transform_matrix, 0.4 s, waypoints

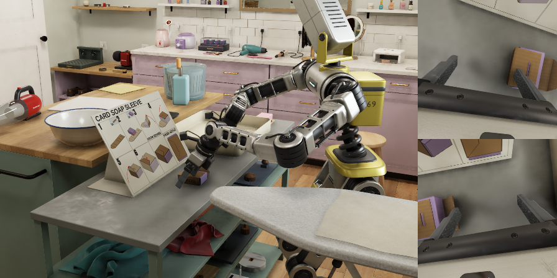R 477 -62 49, 45 -22 -86, -40 -92 3, 110. L 558 154 50, 47 -19 -86, -40 -92 -2, 110. Base. Camera 537 1694 702, -3 -95 -32, -100 3 0
right matrix: 0.797 -0.401 0.453 0.477 -0.335 -0.916 -0.222 -0.062 0.504 0.025 -0.864 0.049; gripper: 0.110
left matrix: 0.787 -0.397 0.472 0.558 -0.350 -0.918 -0.188 0.154 0.508 -0.017 -0.861 0.050; gripper: 0.110
base: 0.000 0.000 0.000

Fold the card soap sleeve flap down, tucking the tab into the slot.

right matrix: 0.798 -0.398 0.453 0.492 -0.333 -0.917 -0.220 -0.028 0.503 0.025 -0.864 0.064
left matrix: 0.786 -0.401 0.470 0.555 -0.358 -0.916 -0.183 0.146 0.504 -0.025 -0.863 0.047
